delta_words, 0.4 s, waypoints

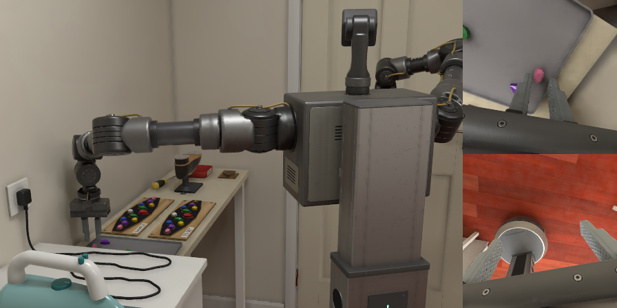R 552 456 1874, 0 100 0, 98 0 19, 110. L -438 637 1497, 0 100 0, -100 0 1, 24. Base. Camera 679, 0 24 97, 100 2 0

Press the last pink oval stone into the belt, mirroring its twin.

R right 0 L right 1 down 18 ccw 1 B500500500
